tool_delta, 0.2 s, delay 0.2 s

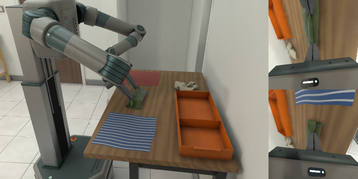R -27 583 1063, 62 79 -2, -76 60 23, 2. L 4 582 1195, 60 78 -15, -78 62 12, 2. Base. Camera 625, 0 45 89, 100 1 0

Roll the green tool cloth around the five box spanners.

R502511502505499500498 L500510502505499501498 B500500500
